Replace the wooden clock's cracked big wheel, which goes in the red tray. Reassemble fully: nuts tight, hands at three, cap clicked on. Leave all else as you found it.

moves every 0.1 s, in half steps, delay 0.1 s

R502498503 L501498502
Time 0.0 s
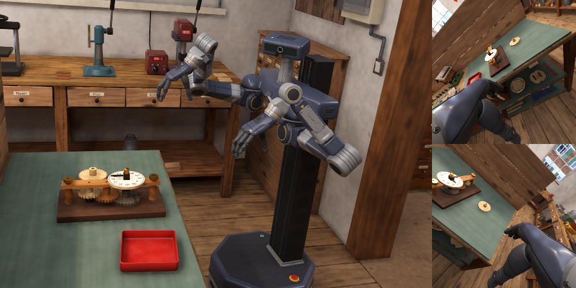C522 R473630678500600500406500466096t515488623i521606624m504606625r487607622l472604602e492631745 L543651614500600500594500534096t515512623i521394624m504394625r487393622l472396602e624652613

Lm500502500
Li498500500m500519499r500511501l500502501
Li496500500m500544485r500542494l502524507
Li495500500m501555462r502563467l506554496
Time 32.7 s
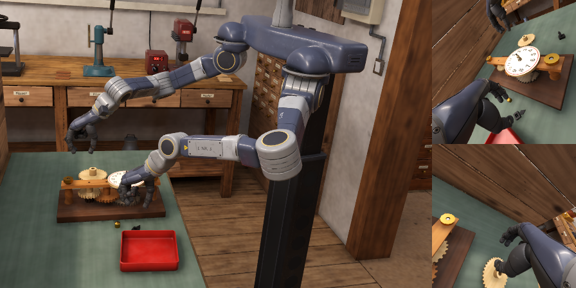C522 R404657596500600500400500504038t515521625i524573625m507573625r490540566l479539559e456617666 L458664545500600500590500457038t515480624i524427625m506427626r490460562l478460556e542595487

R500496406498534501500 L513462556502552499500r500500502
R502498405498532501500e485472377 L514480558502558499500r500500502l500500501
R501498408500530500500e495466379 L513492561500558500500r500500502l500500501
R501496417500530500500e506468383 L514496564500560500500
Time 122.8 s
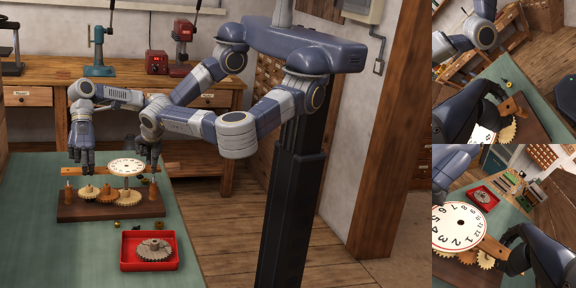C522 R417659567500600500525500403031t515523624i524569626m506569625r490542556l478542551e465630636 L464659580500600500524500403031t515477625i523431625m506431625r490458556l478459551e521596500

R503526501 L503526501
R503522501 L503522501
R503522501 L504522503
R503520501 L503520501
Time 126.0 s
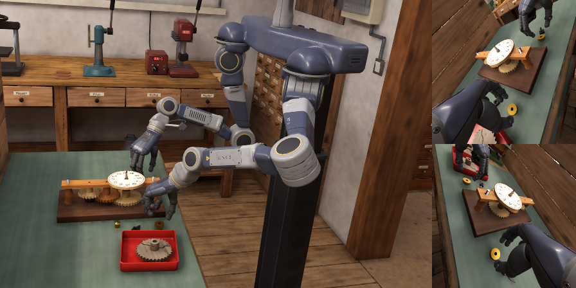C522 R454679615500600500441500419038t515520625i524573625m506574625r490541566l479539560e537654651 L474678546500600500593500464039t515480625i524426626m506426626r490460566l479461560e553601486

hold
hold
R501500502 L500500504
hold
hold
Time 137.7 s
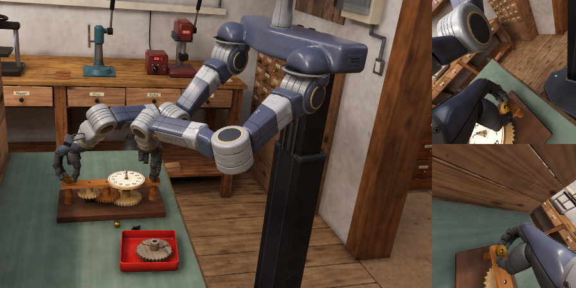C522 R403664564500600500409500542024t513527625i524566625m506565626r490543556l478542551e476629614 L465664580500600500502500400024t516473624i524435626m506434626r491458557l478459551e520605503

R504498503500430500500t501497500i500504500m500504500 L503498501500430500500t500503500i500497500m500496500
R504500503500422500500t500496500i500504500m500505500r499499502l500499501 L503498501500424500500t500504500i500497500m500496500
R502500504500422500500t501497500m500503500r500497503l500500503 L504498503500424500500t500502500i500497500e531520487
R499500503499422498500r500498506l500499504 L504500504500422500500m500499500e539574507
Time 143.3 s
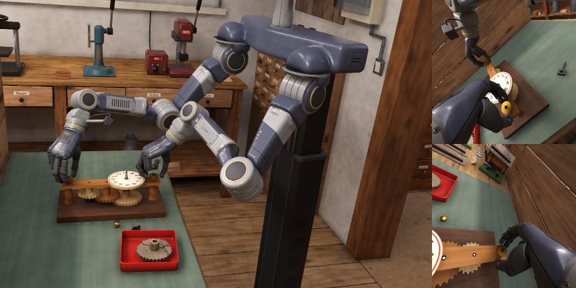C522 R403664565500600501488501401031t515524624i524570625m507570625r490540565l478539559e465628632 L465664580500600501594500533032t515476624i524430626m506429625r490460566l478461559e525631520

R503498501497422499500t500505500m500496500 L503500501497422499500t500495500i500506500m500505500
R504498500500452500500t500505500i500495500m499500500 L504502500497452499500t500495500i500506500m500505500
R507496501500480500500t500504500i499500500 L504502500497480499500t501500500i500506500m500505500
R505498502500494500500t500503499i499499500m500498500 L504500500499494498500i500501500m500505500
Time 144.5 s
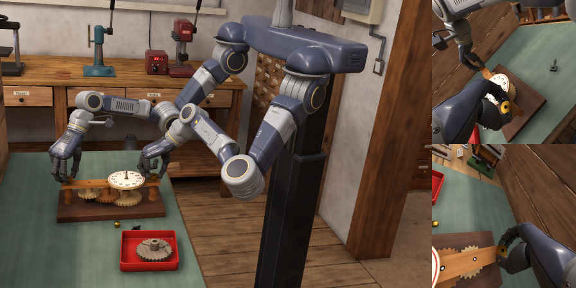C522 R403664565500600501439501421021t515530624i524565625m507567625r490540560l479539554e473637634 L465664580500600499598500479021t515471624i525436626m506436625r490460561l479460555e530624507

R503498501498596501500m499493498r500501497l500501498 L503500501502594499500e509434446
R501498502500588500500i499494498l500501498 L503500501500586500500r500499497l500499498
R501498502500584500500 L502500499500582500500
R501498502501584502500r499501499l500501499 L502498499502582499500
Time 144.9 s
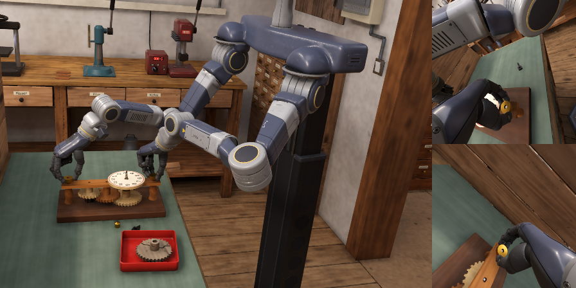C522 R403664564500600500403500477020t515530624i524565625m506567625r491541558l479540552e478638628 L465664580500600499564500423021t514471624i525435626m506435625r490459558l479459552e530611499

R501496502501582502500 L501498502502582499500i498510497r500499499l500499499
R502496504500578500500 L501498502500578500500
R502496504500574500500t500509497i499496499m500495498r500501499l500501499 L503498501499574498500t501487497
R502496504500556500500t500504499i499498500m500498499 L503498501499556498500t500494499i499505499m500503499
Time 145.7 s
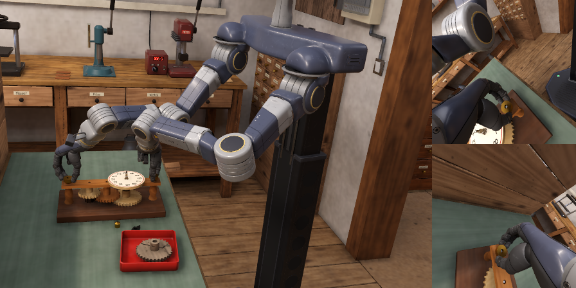C522 R403664564500600500405500530025t516528624i524567625m506568625r490541557l478541552e476631617 L465664580500600500515500401025t514473624i525433626m506433625r491459557l478458551e523610503

R502498504500416500500t500497500m500502500e504538561 L504498503498418501500t500505500i500495500m500496500r500501502l500502502e542514477
R501500502500414500500t500497500i500501500r500500501l501500501 L504500503501416502500t500503500r499499505l500501503e548556498
R501500502500414500500t500497500i499500500r500499504l501498503 L502500504500412500500i499498499r500499505l500501503e540568513
R501498502500414500500i499500500 L501498502500412500500t501500500i499500499r500501504l501502503
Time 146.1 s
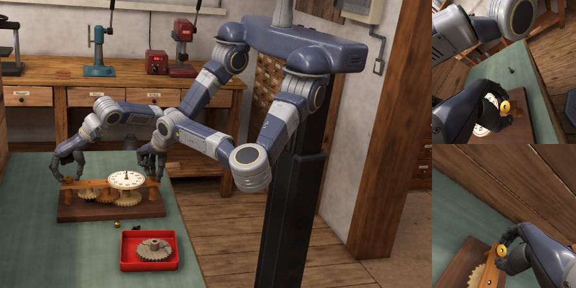C522 R403664564500600501405500468031t516524624i524570625m506571625r490541559l478540553e477638629 L466664580500600500570499429033t514477624i524429626m506429625r490459561l478459554e533618502

R501498502500410500500l500499505 L501498502500410500500r500502503l501501505
R501500502499402498500i500501500r500501504 L501500502500402500500r500501503
R502500504499396498500l501500503 L499500503498396501500
R500498504497392499500r500501503l501500502 L499500503497392499500l500500502e455542583
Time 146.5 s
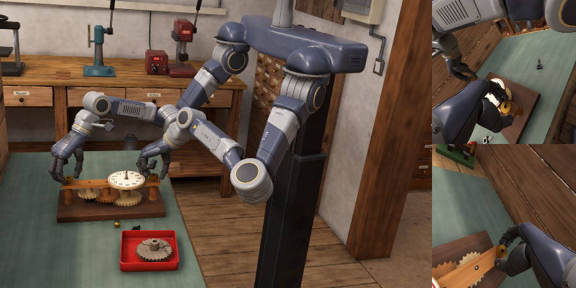C522 R403664564500600501450501413033t515523624i524571625m506571625r490541564l478539558e471635634 L465664580500600501600500493033t515477624i524429625m506429625r490461565l479461559e532631512

R499498503497392499500t500504500i500497500m500497500r500500502 L501500502497390499500t500497500i500502500m500504500r500499501
R500498500499404498500t500505500i500495500m500495500r500499502l500500501 L503500501497402499500t500495500i500504500m500505500e447516585
R504498498500422500500i500495500 L504502500497422499500t500495500m500505500
R506496499498452501500t499504500i500499500m500495500 L504502498497452499500t500495500i500504500m500505500
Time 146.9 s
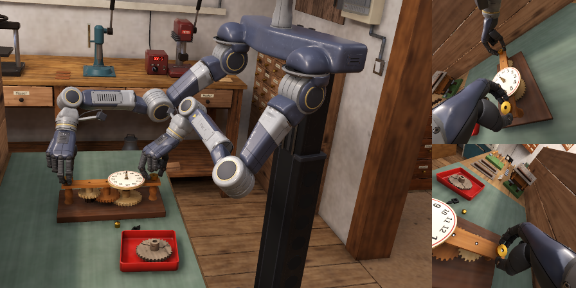C522 R402664565500600500518500402025t516527624i524568626m506567625r490540566l479539559e459619629 L465664580500600501580500560026t515473624i524432625m506433626r490460566l479461560e522635530

R507498501498480501500t499504500m501500500 L504502500498480501500t500501500i500504500m500506500
R505498502500494500500t500502499i500498499m500499499 L504500500500494500500t500501500m500500499
Rt501507498i499495499m500496498r500501498l500500499 L504500503499500498500i500504500m500499499
R503498501501524502500t501509497i499494499m500494498r500500497l501500497 L503500501499524498500t500494499i500501500m500504499l500500499
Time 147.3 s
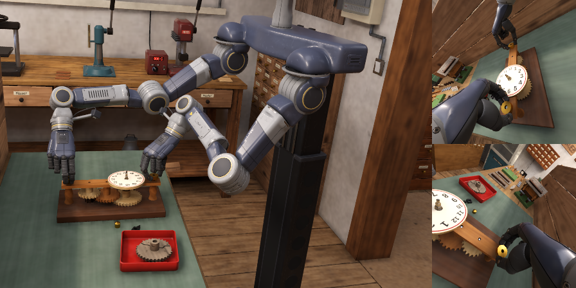C522 R403664565500600500528500404023t515528624i524566625m506567625r490540566l479539559e458615628 L465664580500600500574500567025t515474625i524435626m506434625r490460566l479461560e521635533

R503498501501552502500t501507498i500496499r500500497e527562536 L503498501500552500500t501489498i499504499m500507499r500500498l500500497e523494453
R504498503500576500500t501509498r500500497l501501497 L504498500500576500500t501487497i499505498m500508498r500500497l501500497
R504498500500592500500t501510498i499495499m500494498r500500497 L503498501500594500500t500490497e547480416
R504498500500604500500t501509498i499496499r500500497l500500498e558566509 L503500501500602500500r500500497l501499497
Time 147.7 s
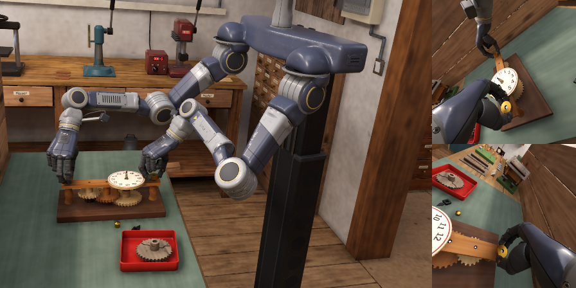C522 R403664564500600501476501403021t515529624i524565625m507566625r490540562l479540556e466630635 L465664580501600499598500520021t516472624i524435625m506436626r490460563l479461557e528633519

R504498503500608500500t502510497i499495499m499493498r500500497l500500498 L504500500502606499500t500489497r500500497
R503498501500604500500t502512496i499494498m499492497l500500498 L504498500502604499500t500487496i499506498m500507497l500500498e526444427
R503498501501596502500t502512497r500501497l500501498 L504498500502596499500t500487496i499507498m500508497r500500497l500500498
R503498501501590502500l500501498 L504500500502590499500t500487497l500500498
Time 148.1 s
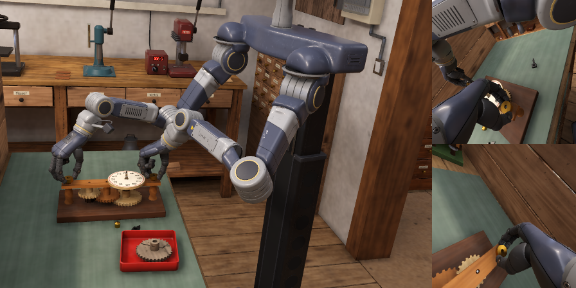C522 R403664564500600500415500447021t516530624i524565625m506566625r490540559l479540553e476638633 L465664580500600499585499447021t516471624i524434625m506436626r491460560l479460554e533622504

R503498501500588500500 L503498501502588499500r500499497l500499498
R503498501500588500500t501507498i499496499m500495498r499501499l500501499 L503498501500586500500m499509497l500499498
R503498501501588502500l500501499 L503498501500586500500
R504496503501582502500r500501499 L503498501502582499500t499488496r499499499l500499499
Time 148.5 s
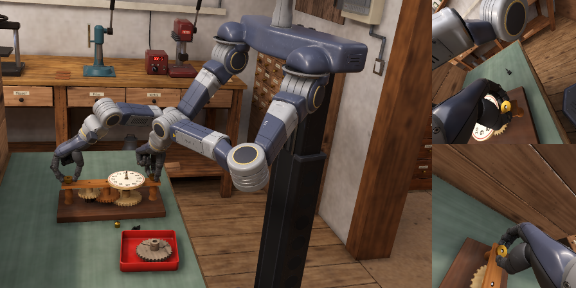C522 R403664564500600500400500510021t516529624i524565625m506566625r490542557l478542551e476634622 L465664580500600499536499407020t516470624i524434625m506436626r491459557l479459552e528614502

R504496503500572500500t500509498i499495499r500501499 L503498501502574499500
R503496501500548500500t500511497i499494499m500494498r500502499 L503498501500548500500
Rt500510498 L503498501500520500500t499490497r500499499
Rt500508498i499496499m500495499 Lt499491498i499506499m501508497
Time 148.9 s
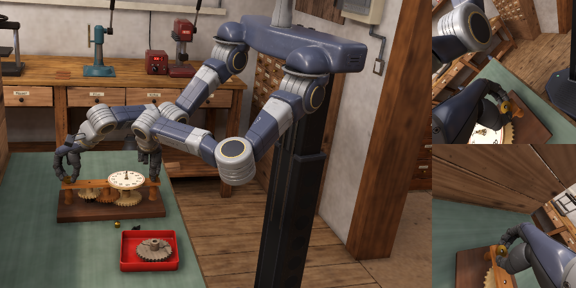C522 R403664564500600500410500544021t516530624i524565625m506566625r490543556l478542551e475628614 L465664580500600500500500400020t516471624i524435625m505436626r490458556l478458551e522613506

Ri499495499 Lt499489497r500499499
Ri499495499 L503498501t499490498
R504498500500502500500t500503499i500498499m500498499 L503498501499502498500t500496499i499502499m500503499
Rt500499500i500501500m500501500 L502498499t501500500i500499500m499500500
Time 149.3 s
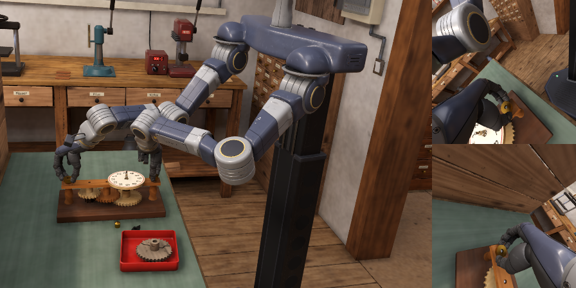C522 R403664564500600500411500545021t516529624i524565625m506566625r490543556l478542551e475628614 L465664580500600500499500400021t515472624i524435625m506436626r490457556l478458551e522613507

R504496500500478500500t500498500i500502500m500502500 L504498498498478501500t500501500i500498500m499498500e512498487
R504496500500444500500t500497500i500503500m500503500 L504498498498446501500t500503500i500497500m499497500
R504498500500424500500t500496500i500504500m500504500 L504498500500424500500t500504500i500496500m500496500
R504500503499416498500 L504498503500416500500e549534486
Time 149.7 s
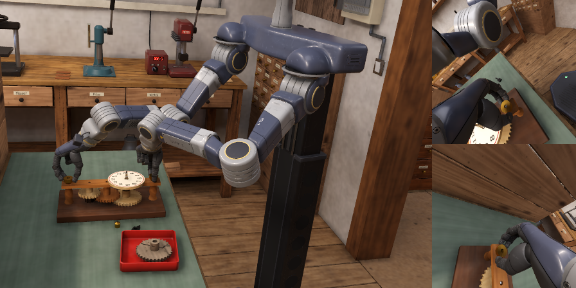C522 R403664564500600501401500512028t516526624i525569625m506570626r490543556l478542551e477634621 L465664579500600500533499405028t516474624i524431625m505432626r490457556l478458551e528614502

R502500504499414498500t500497500m500501500r500499501l500499501 L502498504500414500500i500499500
R499498503498414501500r500500503 L502498504500414500500
R499498503498414501500i499500500r500498505l501498505 L501500502500414500500m500499500r500501501
R499500503500410500500r500499503l500499504 L499500503498408501500r500503503l500501501
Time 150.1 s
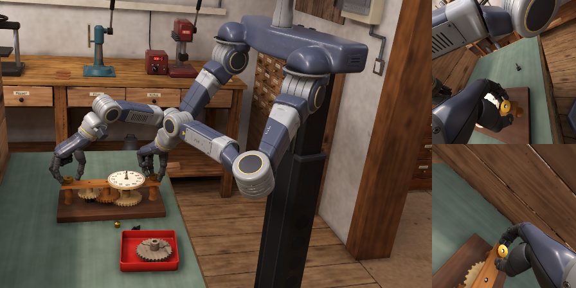C522 R403664564500600500413500450032t516523624i524571626m506571626r490542559l478540553e477638631 L466664580501600500583499444031t516476624i524430625m505430626r490458556l478458551e534623504

R502500504500402500500r500497504l500499503 L499498503498400501500t500501500m501499499r500502506l501502505
R502498504500394500500r500498504l500500502 L501498502498394501500l500501504
R499498503499390498500t499499500 L501500502498390501500t499501500l500501503
R499498503499392498500t499504500i500494500m501494500r500500504l501499504 L501500502498392501500t499495500i499505500m500505500r500500505l500501505e447526590
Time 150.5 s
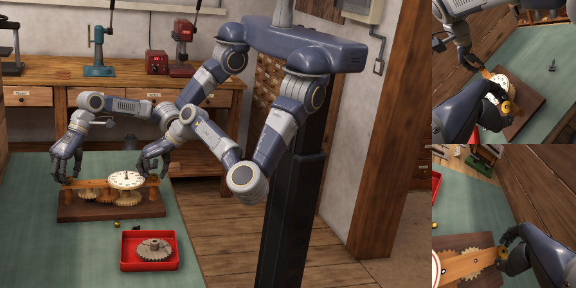C522 R403664564500600501473501404033t515523624i524571626m506571626r490540564l478540557e467631634 L465664580500600501598500517032t515477624i524430625m506429625r490460562l478460555e530634519

R501498502499406498500 L503502501498406501500
R504498498500428500500t500504500i500494500m500494500 L502502499497428499500t500495500i500506500m500505500
R506498499498460501500t500504500i500499499m500499499 L504502500499458498500t500501500i500506500m500505500
R507498501498484501500t500499500i500498499m500499499 L504500500500484500500i500503500m501500500
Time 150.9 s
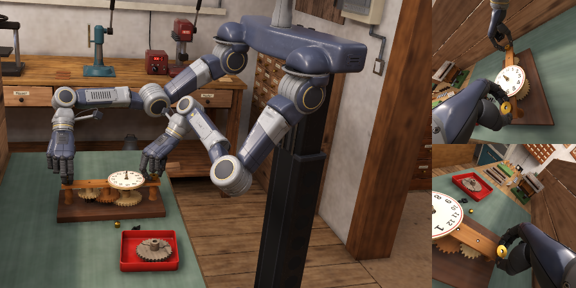C522 R403664564500600500525500403024t515526624i524565626m506565626r490540566l479539560e458616628 L465664580500600500576500566024t515474625i524436626m506435626r490460566l478461560e522636533

R505498502500494500500t501505499i500497500m500497499r500501499l500501499 L504500500498496501500t501494499i499502499m500502499r500500499l501500499
R503498501500504500500t501510497i499494499m500493498r500500497l501500498 L504500500499504498500t501488497i499504498m500504498r500500497l501500497
R503498501500530500500t501512497i499494499l501500497e512534523 L504500500499530498500t502484496i499507497m499507497e508494471
R504498503501556502500t501509498i499496499m500495498r500500497l501500497 L503498501500556500500t501487496r500500497l501500497
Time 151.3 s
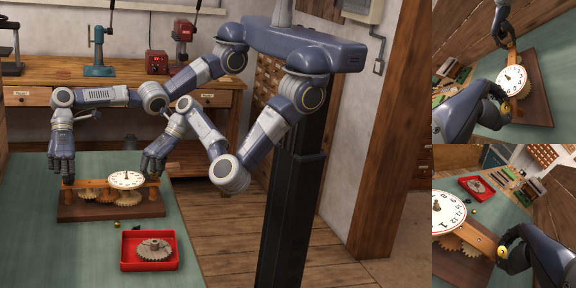C522 R403664564500600500519500402021t515528624i524563625m507565625r490540564l479539558e459619630 L465664580500600500580500560021t515471624i524436625m506435625r490460564l479461557e523636531

R505498502501578502500t501509498m499494498r500500497 L502498499500578500500t500487497i499508498m500507498r500500497l501500497e540490428
R504498500500596500500t501510497i499495498r500500497l501500497 L504498498500596500500
R504498500500606500500t502511497i499494498m500492497r500500497e555560506 L504498498500604500500r500500497l500500498e550468412
R504498500500608500500t502512497r500500497l500500498 L504500498500606500500l500500498
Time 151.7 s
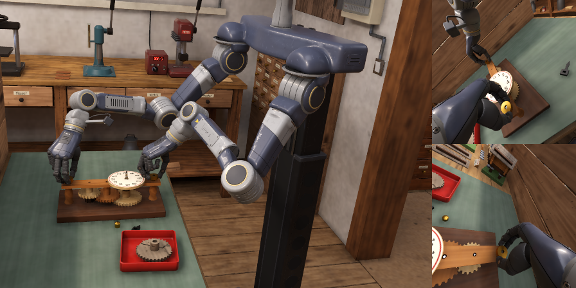C522 R403664564500600500453500412021t514529624i524564625m506566625r490540561l480539554e470634636 L465664580500600499600500497021t516471624i524436625m506435625r490460560l479461554e532632514

R504498500500604500500i499493498r500501497l500501498 L504500498502604499500t499487496m500507497r500499497
R504498500501596502500 L504500498502598499500
R505498502501592502500t502511497m499491497 L504500498502592499500l500499499
R505498502500590500500r499501498l500501499 L502500499502588499500
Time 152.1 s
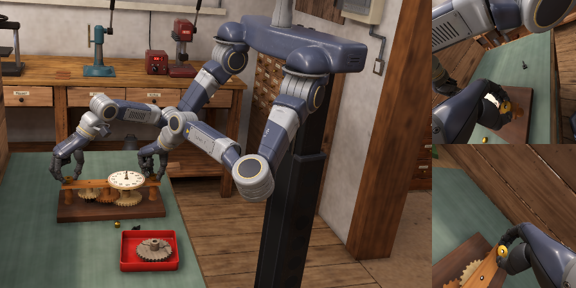C522 R403664564500600499406500466021t515529624i524564625m507566626r491541558l479540552e476638631 L465664580500600499572499430020t516470624i524436625m506435625r490459558l479461553e533620502

R504498500502588499500 L502498499500588500500t499488497r499499499l500499499
R504496500502586499500 L502498499501586502500
R505496502503580501500r500502499l500501499 L502498499502580499500
R507496501503568501500t501507498i499495498m500494498r500501500 L502498499502568499500t499492498i499505499m500506499r500499499l500499499e453484526
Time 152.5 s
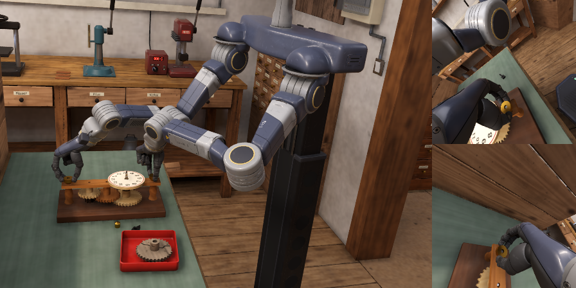C522 R403664564500600499404500528021t515529624i524564625m506565625r490542556l479541551e476632619 L465664580500600500517500401020t516471624i524436625m506435625r490459557l479460552e526615504

R506496499502542499500t500502500i500498500m500498500l500500501 L502498499500542500500t500498500i500502500m500502500r501500500l500499500
R507496501502512499500t500499500i500501500m500501500r500499500l500499501 L502498499500512500500t500501500i500499500m500499500l500500501
R507496501502472499500t500498500i500502500m500502500r500499500 L503498501499470498500t500502500i500498500m500498500r500501501l500501501
R505498502502436499500t500497500i500503500m500503500 L503498501497436499500t500503499i500497499m500497499
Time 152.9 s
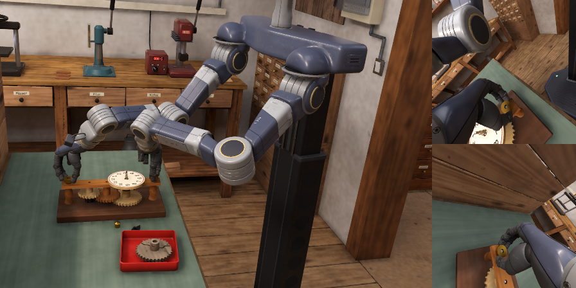C522 R403664564499600500407500537024t515528624i524566626m506568626r490541557l478541552e475630616 L465664580500600500508500400024t516472624i525434626m506432626r491459557l478459552e524614505

R504498503502418499500t500496500i500503500m500503500 L503498501498420501500t500504500i500496500m500496500e549522478
R503498501500412500500 L503498501500414500500m500497500e549538491
R501500502500410500500t500499500 L504500503500410500500i499497500m500499500
R499500503500410500500t500499500i499502500m500501499r500500503l501499502 L502500504500410500500t500502500i499499500r500500503l501500502
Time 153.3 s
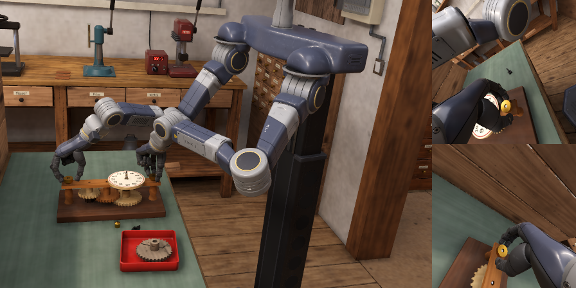C522 R404664564500600500404500473031t515524624i524569626m506571626r490541557l478541552e477638628 L466664579500600499566499425032t516476624i525430626m506429626r490459558l478460552e533620503

R500500504499410498500m500500499l501499503 L499498503500408500500r500501504l501502503
R502498504499404498500r500499503l500500503 L499498503500402500500l501501505
R501498502500398500500r500500502l500500502 L499498503498396501500r500500502
R499498503500394500500t500499501r500500502l500500502 L501500502498394501500r500500502l500500503
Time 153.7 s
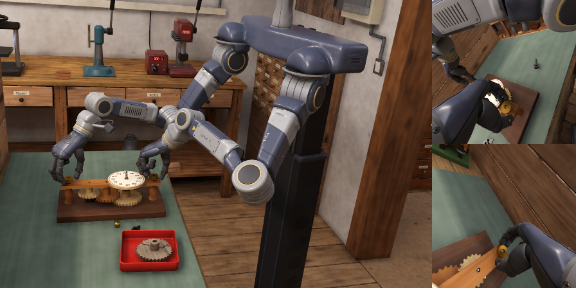C522 R404664564500600500445500417032t515524624i523571626m506571625r490540560l478540555e472636634 L465664580500600500599500487033t516477624i524429626m506429625r490460562l479461557e534632513

R499500503500392500500r500500502 L501500502498394501500t499500500r500500502e451530585
R501498502499402498500t500504500i500494500m500495500r500499505l501499504 L502502499497400499500t499496500i500506500m500505500r500500504l500500502
R503498501499416498500t500506500 L502502499497414499500
R504498500500440500500i500494500m500495500r500500503 L504502500497440499500t500496500i500506500m500505500
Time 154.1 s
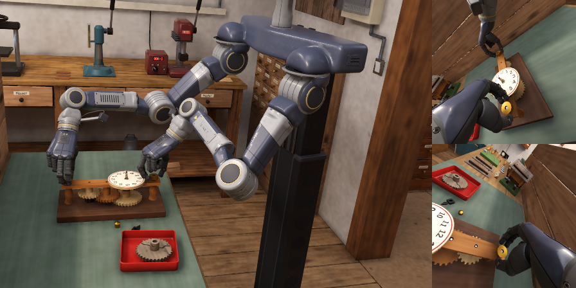C522 R403664564500600500514500401026t515526624i523567626m506567625r490540565l479539559e460621630 L465664580500600501583500556027t515475624i524434626m506433625r490460566l479461559e524637530

R504498500500470500500t500505500i500494500m500495500 L504500500498470501500t500501500i500506500m500505500
R506498499500490500500t500499500i500499500m500495500 L504500500500490500500i500506500m500505500
R505498502500496500500t500505499i500497499m500499499 Lt501497499i499502499m500501499
R504500503500512500500t501512497i499495498m500497498r500500497l500500498 L503500501499514498500t501491498i499504498m500503498r500500498l500500498e502494486
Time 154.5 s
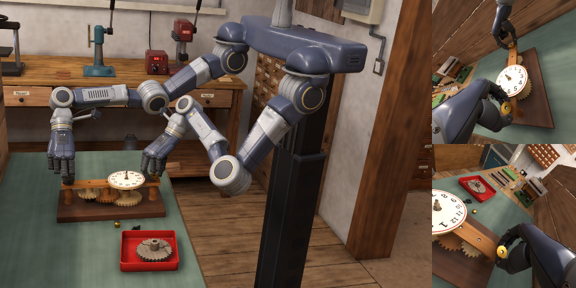C522 R403664564500600500528500404023t515526625i524565626m506564626r490540566l479539560e457615628 L465664580499600500574500567024t515475624i524437626m506436626r490460566l479461560e523637534

R504498503500540500500l501500497 L504500503499542498500t501486497i498507497m500506497r500500497l501500497
R505498502501566502500r500500497 L504498500500566500500t501486497e532494439
R506498499501590502500t502511497i499494498m500496498r500500497l501501497 L504498498500588500500i499507498m499506498r500500497l501499497
R505498497500604500500i499493498m500495498r500500497e564574512 L504500498500604500500i499508498m499507498r500500497e550476412
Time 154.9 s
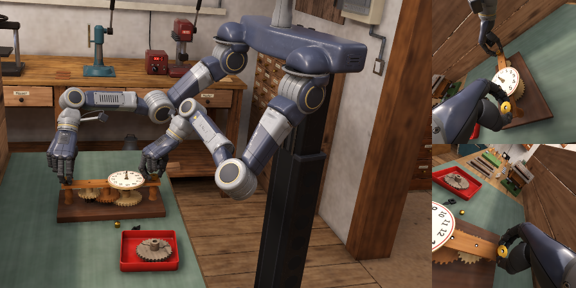C522 R403664564500600501482501402021t514529624i524565626m506565625r490540562l479539556e466629634 L465664580500600500596500528021t516472624i524437625m506436625r490460563l479461556e529636522

R504498500500608500500t503512497i499492498m500494498r500500497l500500498 L504500498500610500500r500500497l500500498
R504498500501608502500t504513497m500493498r500500497l500500498 L505500497500608500500t499488497m500506498r500500497l500500498
R504498498501602502500l500500498 L504500498502600499500
R504498498500594500500i498491497r500501498l500501498 L504500498502594499500r500499497l500499498
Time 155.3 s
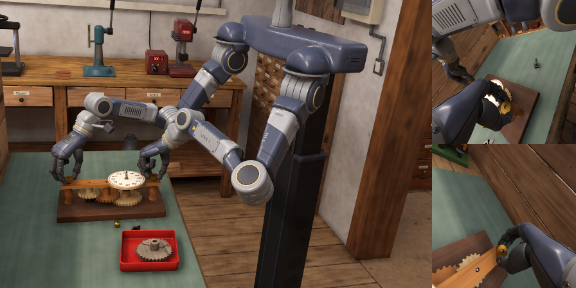C522 R403664564500600500418500443020t514530624i525565626m506566625r491540559l479540553e476639632 L465664580500600499587499451020t516472624i524437626m506436625r491460559l479460554e535626506

R504498500500592500500t503512496m500493497 L503500496502592499500
R504498500501590502500 L501500497502590499500
R504498498503590501500r499501499l500501499 L501498497500590500500m500507497r499499499l500499499
R504496498502586499500 L501498497501584502500
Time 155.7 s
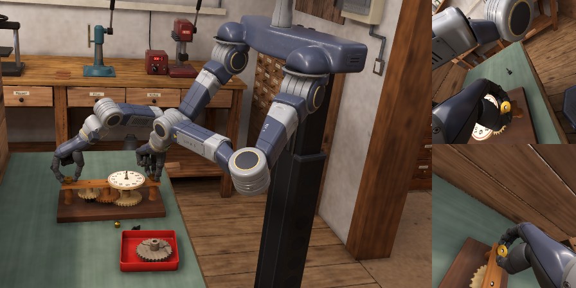C522 R403664564500600499400500507020t515530624i524565625m506565625r490541557l479541552e478635622 L465664580500600499537499407020t515472624i524437626m506436625r490459557l479459552e529617503

R504496500502576499500 L501500497502576499500e453482526
R504496500503550501500r500501499l500501499 L501498497502552499500t499489497r500499499l500499499
R504496500503522501500 L500498500500522500500
hold
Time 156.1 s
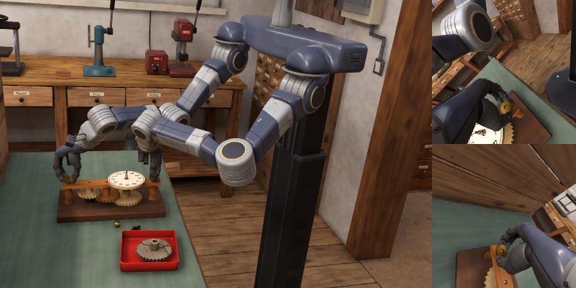C522 R403664564499600500410499544020t515530624i524565625m506565625r490542556l478542551e476628614 L465664580500600500500500400020t515472624i524437626m506436625r490458556l478458551e522615507

hold
R504496500499502498500t501508498i499494499m500496499r500501500 L501498497500504500500t499492498i499505498m500505498r500499500
R504496500499500498500t500502500i500498500m500499500r500501500 L501498497500500500500t500498500i500501500m500501500r500499500
R504496500502472499500t500499500i500501500m500501500r500499500 L502498499498472501500t500501500i500499500m500499500r500501500
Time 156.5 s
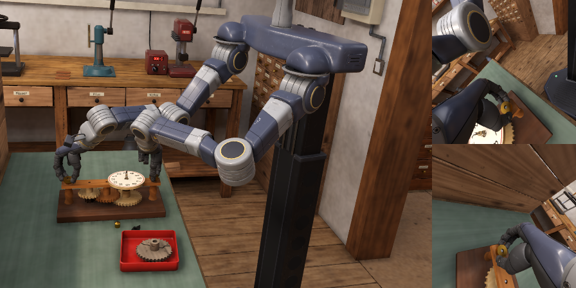C522 R403664564500600500411500545022t515529624i525566626m506566625r490543556l478542551e476628613 L465664580500600500499500400021t515472624i524436626m506435625r490457556l478458551e522615507

R504496500502438499500t500497500i500502500m500502500r500499500 L502498499498440501500t500503500i500498500m500498500r500501500e535506476
R504496500500418500500t500496500i500503500m500503500 L502498499500420500500t500504500i500497500m500497500e546520477
R503498501500412500500t500496500i500503500m500503500 L502498499500412500500t500505500i499495499m500497499r500500501l500501501e549540491
R502500504500412500500m500502499 L503498501500410500500t500503500i499495499m500497499r500500503l500502503
